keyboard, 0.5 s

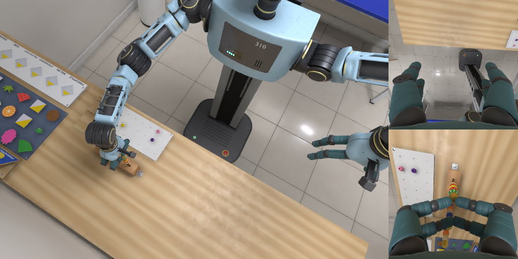R -228 906 254, 0 100 0, -36 0 -93, 4, tips 19 -9 109, 19 11 109, -19 5 107, -19 -6 107. L 388 560 148, 0 100 0, -89 0 46, 112, tips 19 66 131, 19 -66 131, -19 -66 131, -19 66 131. Base. Camera 1078, 6 93 37, 100 -6 0

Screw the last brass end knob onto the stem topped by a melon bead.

R> d17 w8 e61 x4 ring 0 1 -1
